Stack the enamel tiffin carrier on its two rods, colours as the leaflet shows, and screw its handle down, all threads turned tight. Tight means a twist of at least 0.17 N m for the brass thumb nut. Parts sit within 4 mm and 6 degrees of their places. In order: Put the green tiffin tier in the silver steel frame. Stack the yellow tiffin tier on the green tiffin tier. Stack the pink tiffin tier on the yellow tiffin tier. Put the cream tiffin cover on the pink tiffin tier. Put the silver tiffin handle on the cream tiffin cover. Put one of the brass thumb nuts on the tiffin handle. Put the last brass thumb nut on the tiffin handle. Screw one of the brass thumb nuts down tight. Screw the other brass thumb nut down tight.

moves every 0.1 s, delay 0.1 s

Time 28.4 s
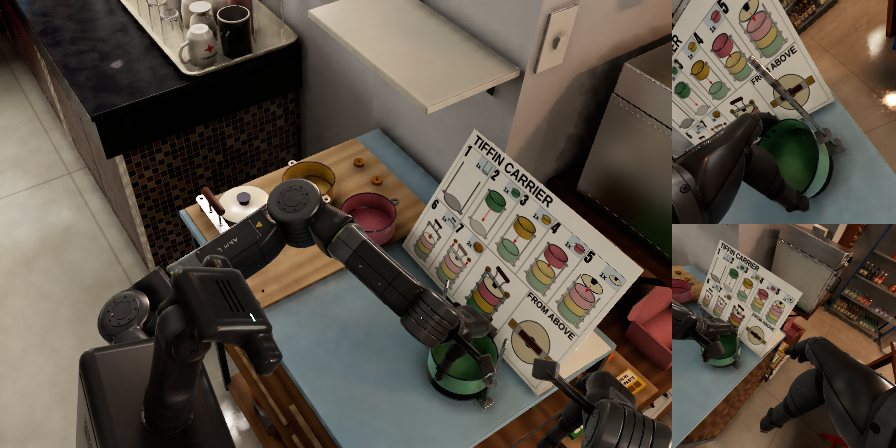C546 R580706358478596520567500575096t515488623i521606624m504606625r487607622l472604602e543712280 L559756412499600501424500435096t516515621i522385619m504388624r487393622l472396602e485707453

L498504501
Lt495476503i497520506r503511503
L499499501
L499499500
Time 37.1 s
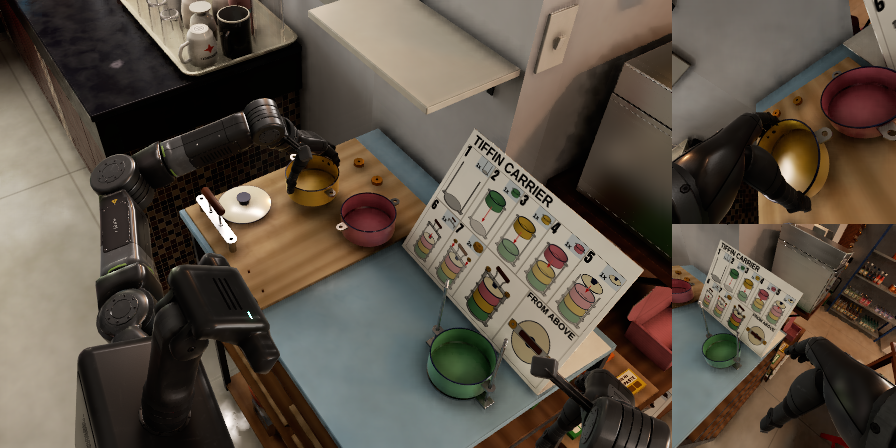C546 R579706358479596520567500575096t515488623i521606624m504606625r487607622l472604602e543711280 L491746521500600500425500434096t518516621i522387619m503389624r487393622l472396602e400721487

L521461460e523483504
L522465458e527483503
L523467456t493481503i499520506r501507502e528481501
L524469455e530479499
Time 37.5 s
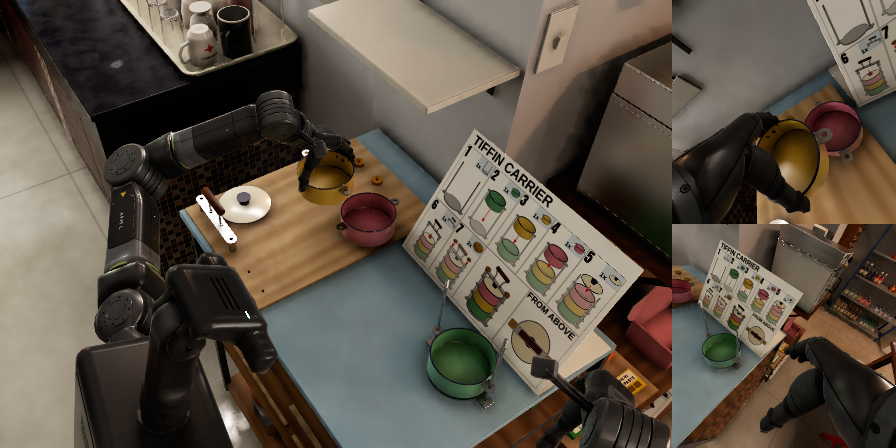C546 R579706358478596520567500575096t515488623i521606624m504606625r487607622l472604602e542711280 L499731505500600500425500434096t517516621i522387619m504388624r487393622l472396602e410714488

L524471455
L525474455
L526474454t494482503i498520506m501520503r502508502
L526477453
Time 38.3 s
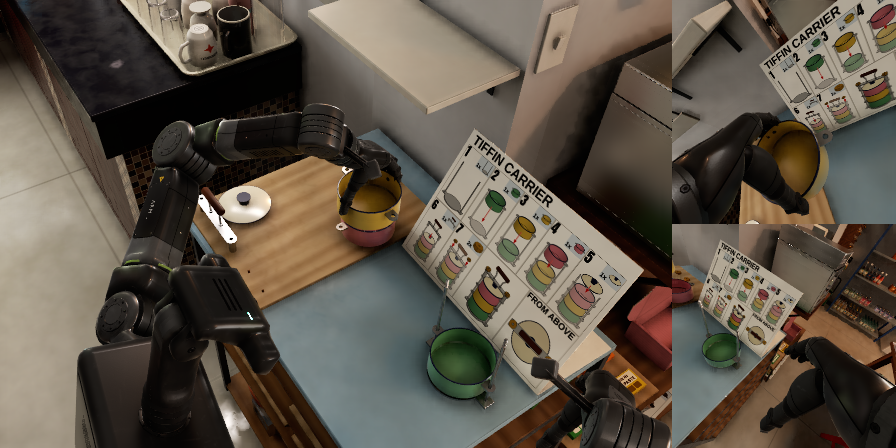C546 R579706358478596520567500575096t515488623i521606624m504606625r487607622l472604602e543711280 L521713468500600500425500434096t515518620i522388620m504390624r488393622l472396602e439696481

L529486453
L529488452t496483503i497520505m502520502e539482475
L530490452e537482472
L530491452
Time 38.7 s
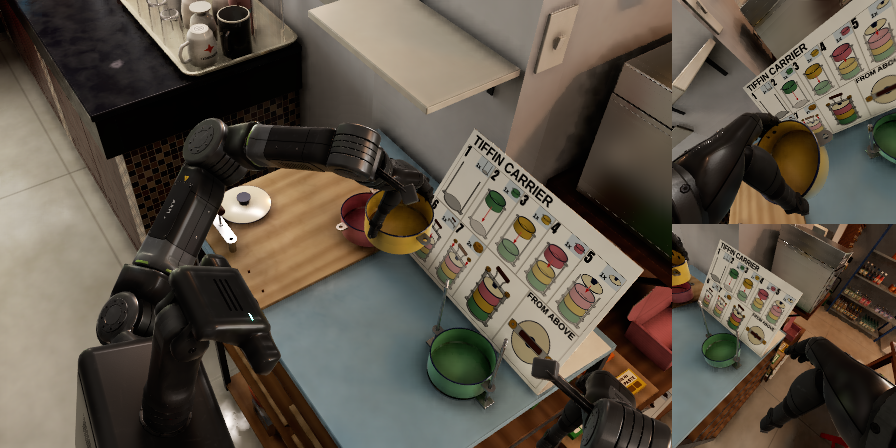C546 R580706358478596520567500575096t515488623i521606624m504606625r487607622l472604602e543711280 L533708449500600500424500435096t515518620i522388620m504390625r488394622l472396602e454689471

L531493453
L531495453
L531497453e535492462
L530499454t497483503i497521505r501508502e532493460
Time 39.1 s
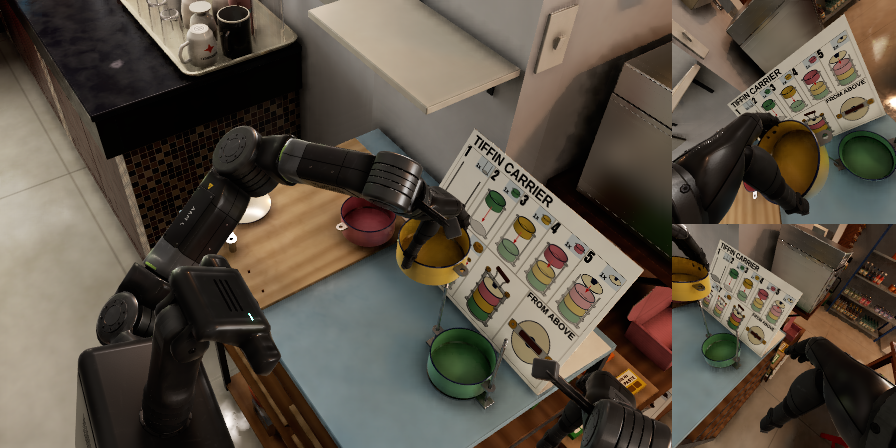C546 R580706358478596520567500575096t515488623i521606624m504606625r487607622l472604602e543711280 L546706430499600500424500435096t515518620i522388620m504390625r488394622l472396602e470684457

L529500457e529496460
L525501464e525499464
L518500474
L509499486
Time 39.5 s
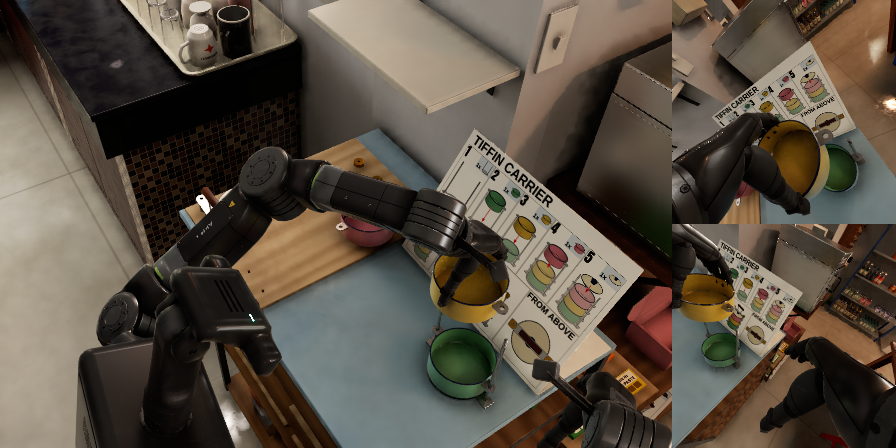C546 R580706358478596520567500575096t515488623i521606624m504606625r487607622l472604602e543711280 L558707414499600500424500435096t516518620i522389620m504390625r487394622l472396602e479683442

L502499495
hold
hold
hold
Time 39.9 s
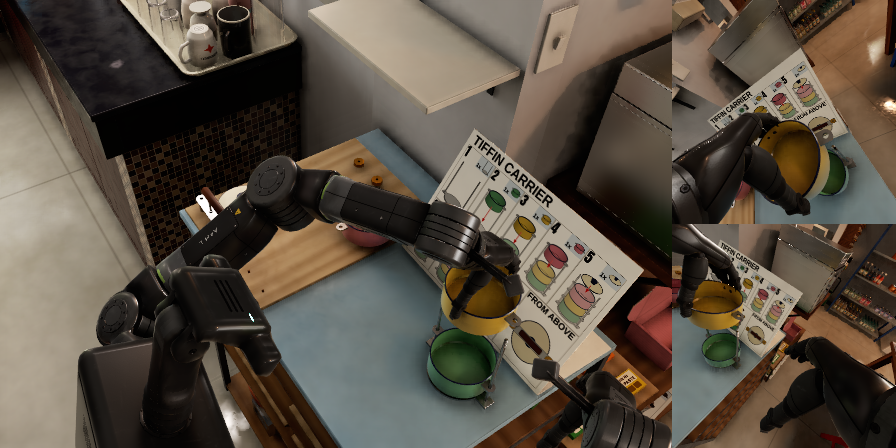C546 R579706358478596520567500575096t515488623i521606624m504606625r487607622l472604602e543711280 L560707411500600500424500435096t516518620i522389620m504390625r487395623l472396602e480683441

L499498500
hold
L499501501499501500500
L498505502
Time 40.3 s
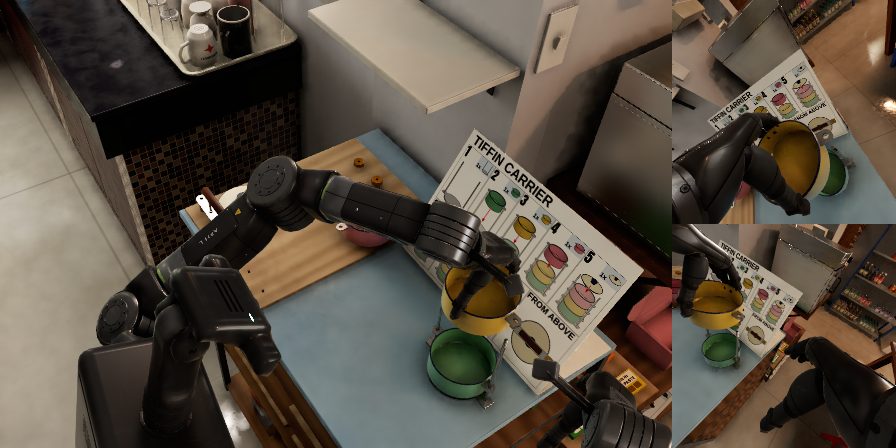C546 R580706358478596520567500575096t515488623i521606624m504606625r487607622l472604602e543711280 L560707411500600500424500435096t516518620i522389620m504391625r487395623l472396602e480683441

L498510503499502499500
L499514503
L499518502500502500500
L499521501
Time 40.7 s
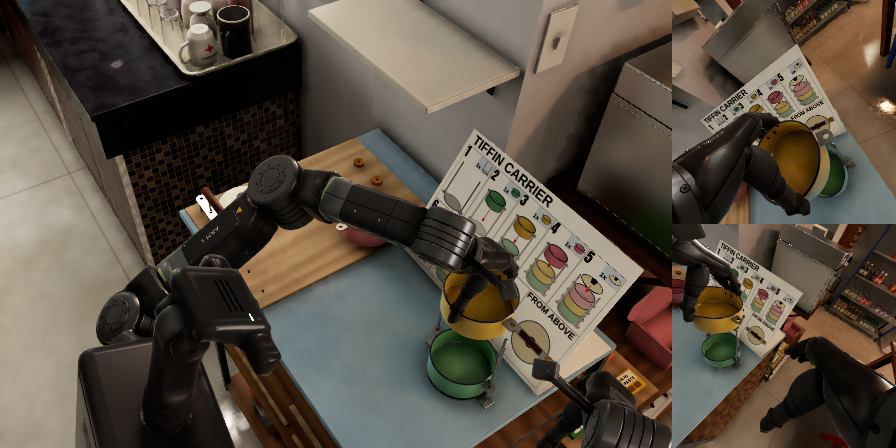C546 R580706358478596520567500575096t515488623i521606624m504606625r487607622l472604602e543711280 L560713412500600499423500437096t516518620i522389620m504391625r487395623l472396602e480686445

L498520501
L498515501t496481504i497519505r502506501
L498510501
L498509500e501504502
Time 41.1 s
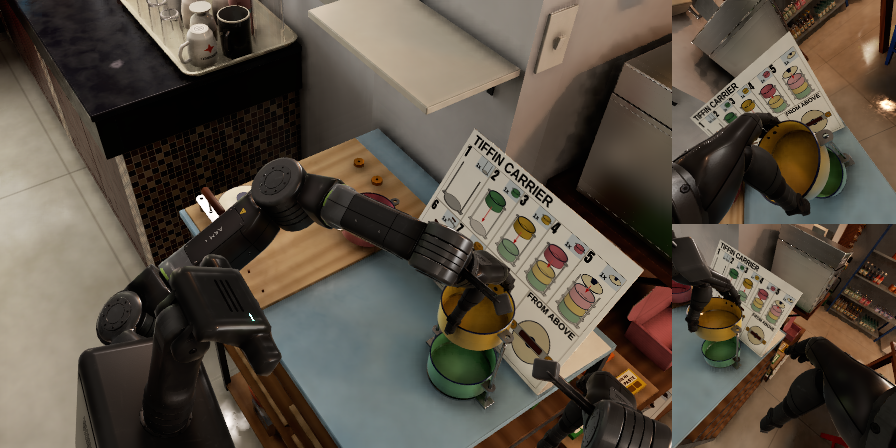C546 R580706358478596520567500575096t515488623i521606624m504606625r487607622l472604602e543711280 L560720412500600500422500437096t516518620i522389620m504391625r488395622l472396602e481690447

L499509500e501503501
L499510500e501503501
L499509501
L499505501
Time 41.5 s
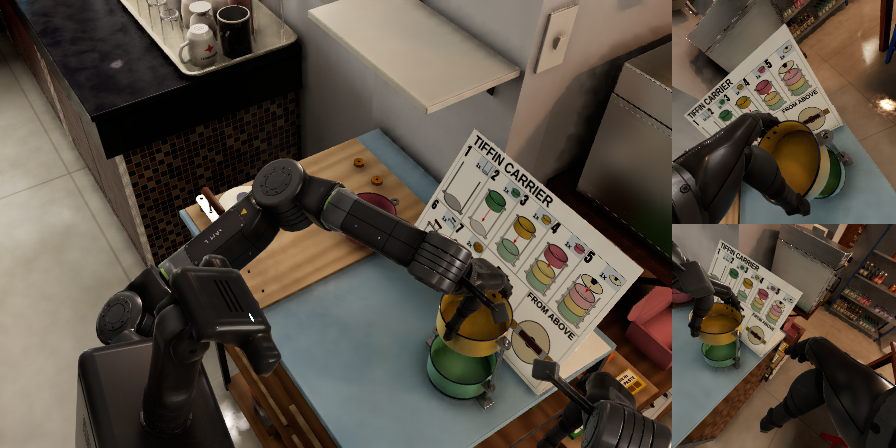C546 R580706358478596520567500575096t515488623i521606624m504606625r487607622l472604602e543711280 L560725412500600500422500437096t516519620i522389620m504391625r488395622l472396602e481691448

L499501501
L498499501
L497499501
L497500500
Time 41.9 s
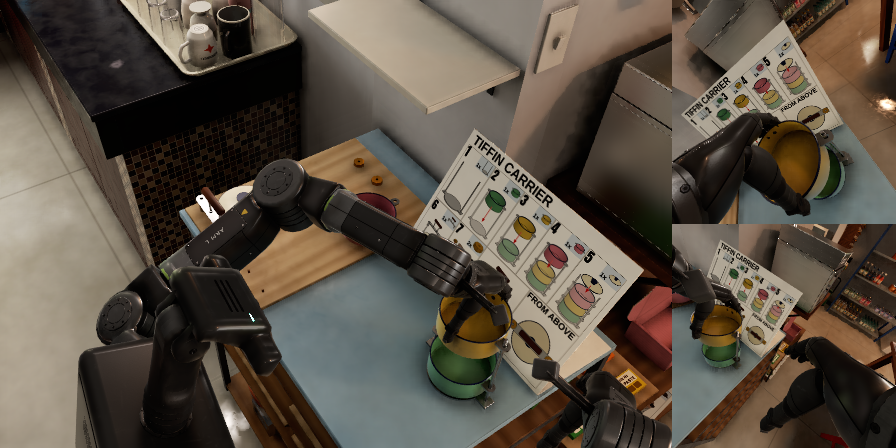C546 R580706358478596520567500575096t515488623i521606624m504606625r487607622l472604602e543711280 L560726412500600500422500437096t516519620i522389620m504391625r488395622l472396602e481691449

hold
L498499499
L499499499
L500499499
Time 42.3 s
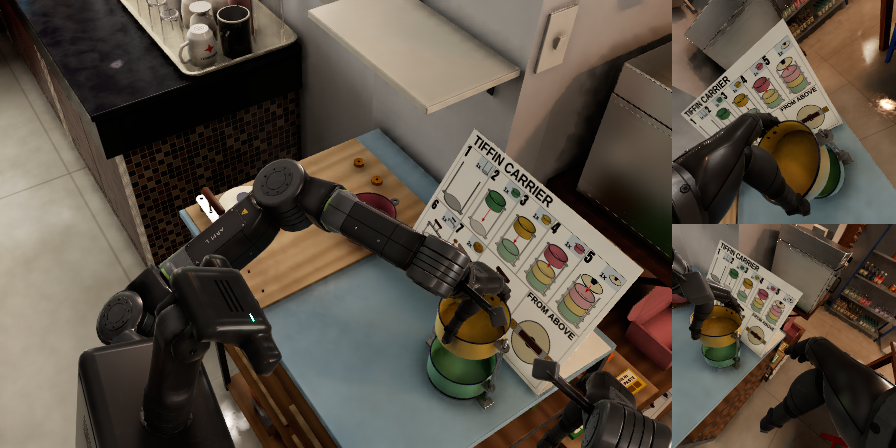C546 R580706358478596520567500575096t515488623i521606624m504606625r487607622l472604602e543711280 L560726412500600500422500437096t516519620i522389620m504391625r488395622l472396602e481692449

L500499500
L500499501
L499500501
L498502501
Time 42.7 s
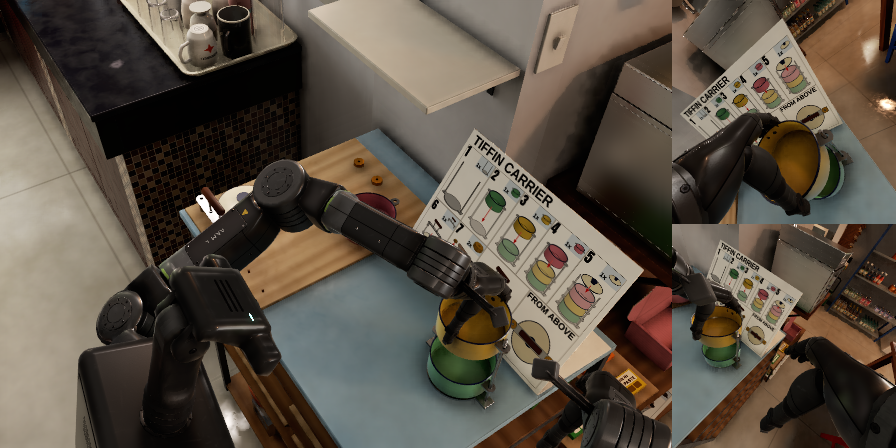C546 R579706358478596520567500575096t515488623i521606624m504606625r487607622l472604602e543711280 L560726412500600500422500437096t516519620i522389620m504391625r488395622l472396602e481692449

L498502500
hold
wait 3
L498498501
L497499502
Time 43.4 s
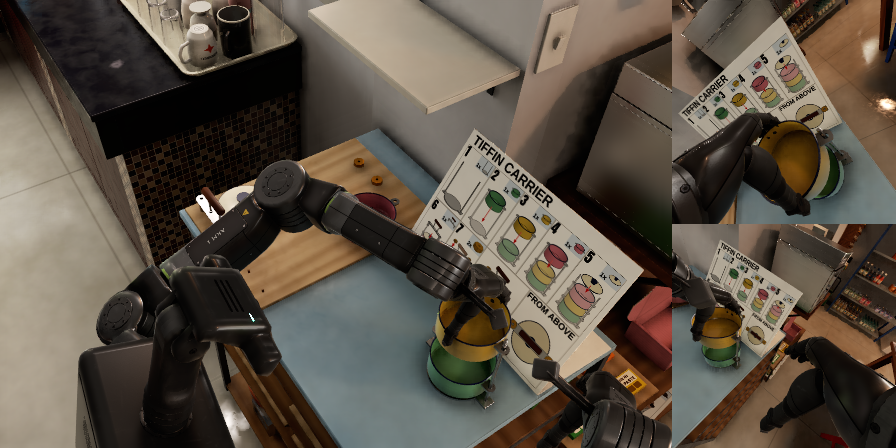C546 R580706358478596520567500575096t515488623i521606624m504606625r487607622l472604602e543711280 L560727412500600500422500437096t516519620i522389620m504391625r488395622l472396602e481692449

hold
hold
hold
L499504501
L499511501
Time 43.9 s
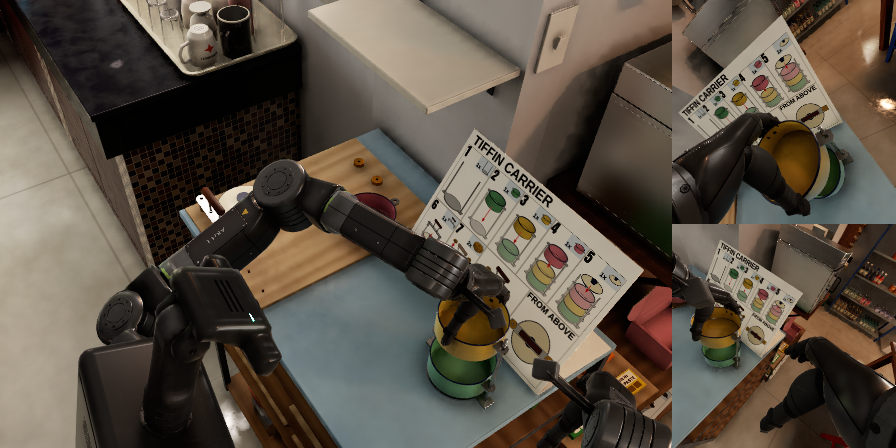C546 R580706358478596520567500575096t515488623i521606624m504606625r487607622l472604602e543711280 L560728412500600500422500437096t516519620i522389620m504391625r488395622l472396602e481693449

L499519500
L498523500
L498526501
L498526501
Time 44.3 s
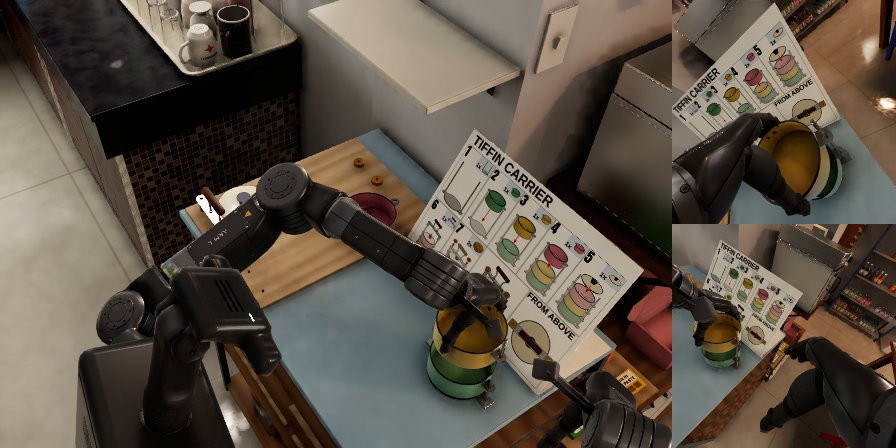C546 R580706358478596520567500575096t515488623i521606624m504606625r487607622l472604602e543711280 L560736412500600500422500437096t516519620i522389620m504391625r488395622l472396602e482697452

L499521500i497520505m502518502r502507501e502508502
L499514500
L498509500
L498508500
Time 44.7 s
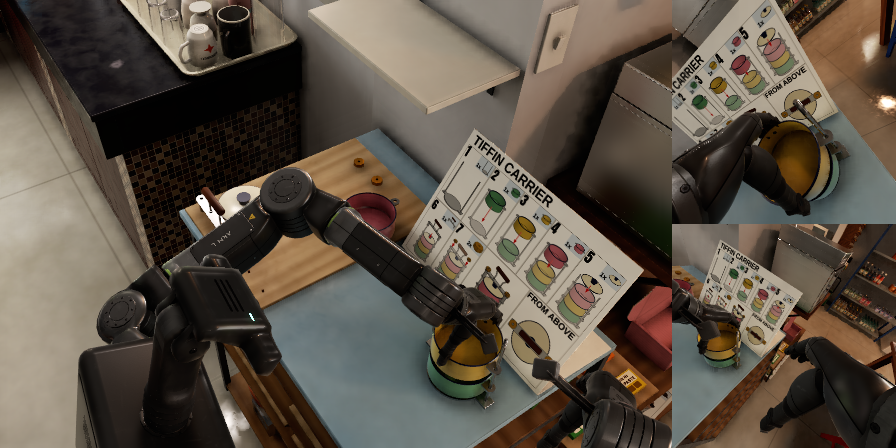C546 R580706358478596520567500575096t515488623i521606624m504606625r487607622l472604602e543711280 L560744412500600500422500437096t516519620i522389620m504391625r488395622l472396602e483700452

hold
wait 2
Lt499489503i498510503m501509501r501503501
L499498501t500501500i500500501m500500501r500501500
Lt500501499i500499499m500499499r500499500l500499499
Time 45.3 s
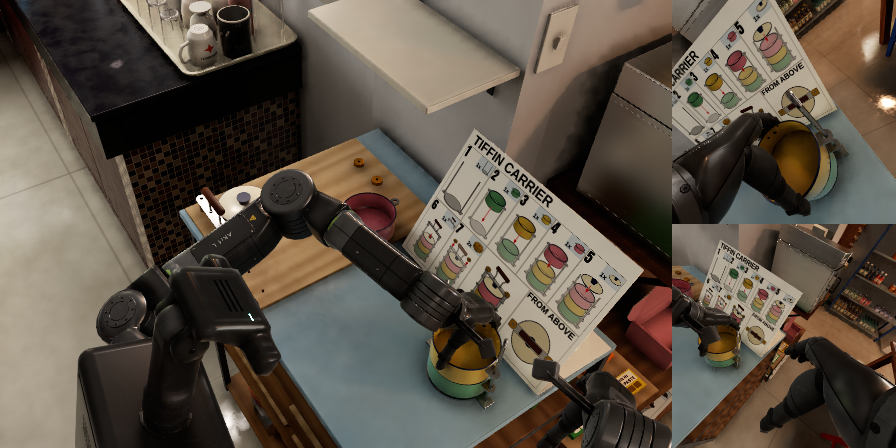C546 R580706358478596520567500575096t515488623i521606624m504606625r487607622l472604602e543711280 L560746412500600499422500437096t517519620i522388620m504390625r488394622l472396602e483701453

Lt499502499i500499499m500499499r500498499l500498499
Lt499501498i500499498m500498498r500498499l500497498
L498498500t499502498i500498498m500497498r500497498l500497498
Lt504506495i499492494m500490492r500489493l501494495
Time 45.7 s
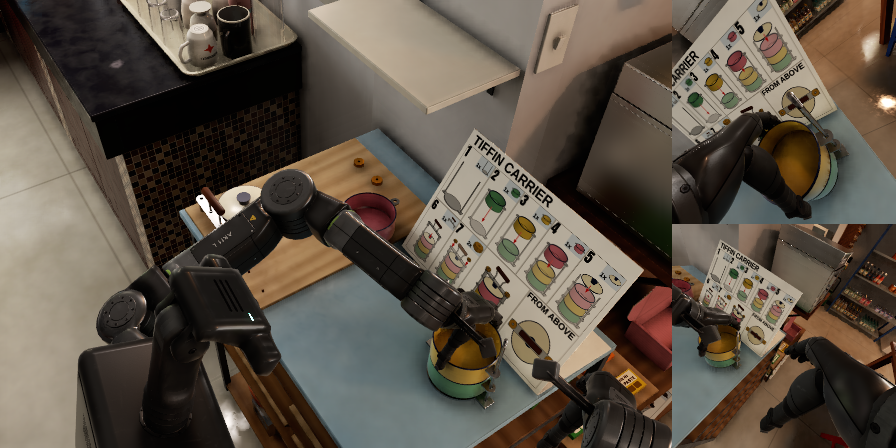C546 R580706358478596520567500575096t515488623i521606624m504606625r487607622l472604602e543711280 L560746412500600500422500437096t517522618i522386618m504387623r487392621l472394601e483701453

Lt498505497i499493496m500492494r500489493
Lt498503498i499495498
L499497501t497501499i500498500m500497498r500494496l498491492
L499489500i500501500
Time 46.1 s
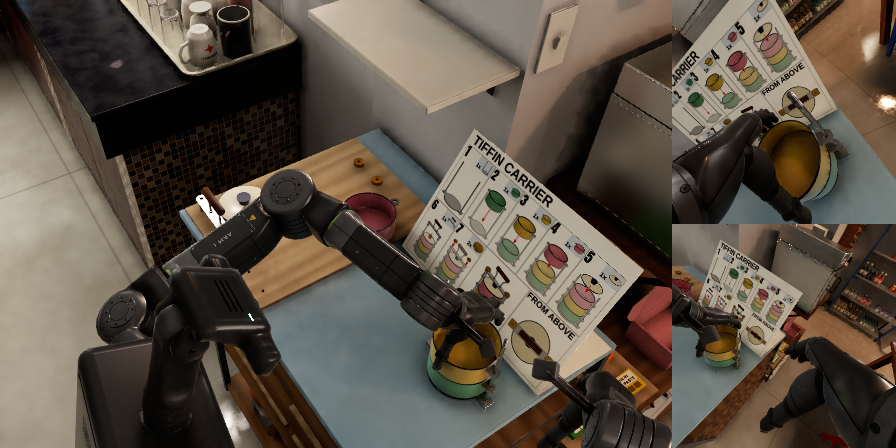C546 R580706358478596520567500575096t515488623i521606624m504606625r487607622l472604602e543711280 L560746412500600500422500437096t516527614i521379614m504379617r487381614l473389598e483701453

L498479501i500501500
L496467506500507500500m500500499l499496497
L493460514500514500500l499497497
L489465526499519499500
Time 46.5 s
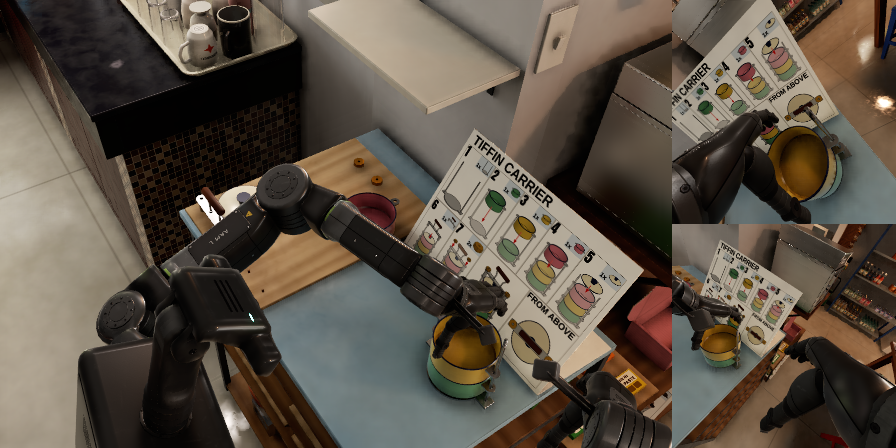C546 R580706358478596520567500575096t515488623i521606624m504606625r487607622l472604602e543711280 L559737414500600500419500442096t516527614i521380614m504378616r487378612l472384593e481698453

L486474535499520499500e470500533
L484486540500520500500e468506534
L483493540500520500500e469511532
L482499539500521500500e470518531
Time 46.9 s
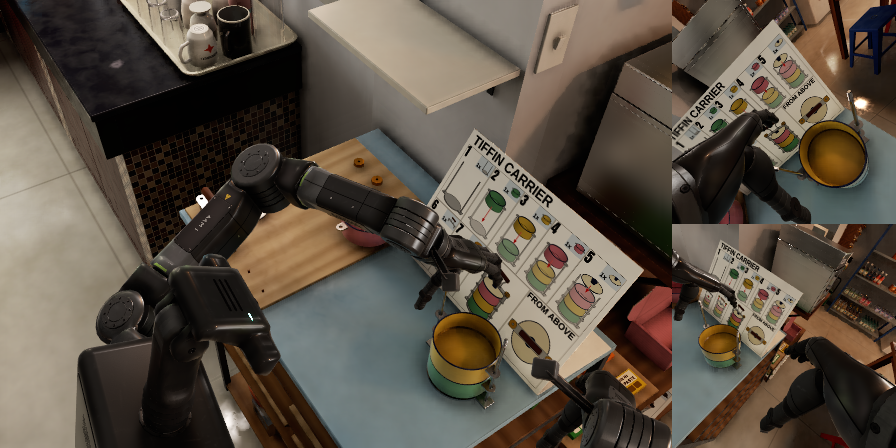C546 R579706358478596520567500575096t515488623i521606624m504606625r487607622l472604602e543711280 L553728429500600499405500470096t516527614i521380614m504378615r487378612l471382591e467698468

L482502539500521500500e470519528
L483504538500521500500e471518524
L484504537500520499500
L483506536500520499500
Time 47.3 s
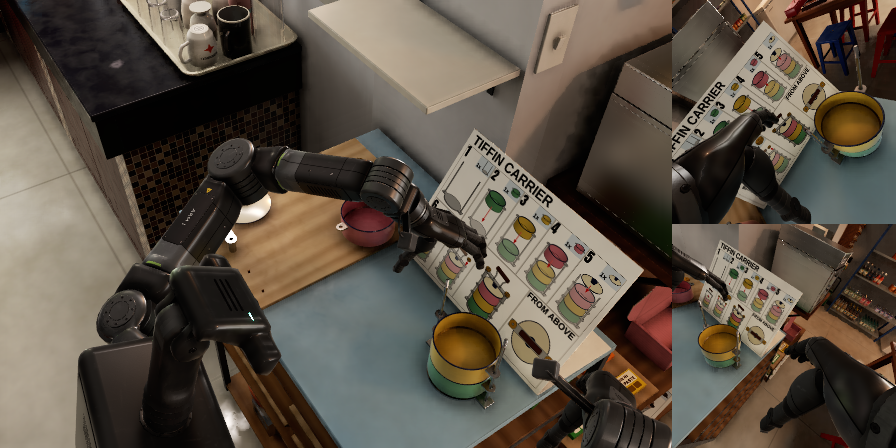C546 R579706358478596520567500575096t515488623i521606624m504606625r487607622l472604602e543711280 L547729445500600499400500498096t516527614i521380614m504378615r487378612l471382591e455706478

L483507535500520500500
L484508534500521500500
L484508534500521500500
L483509534501521500500
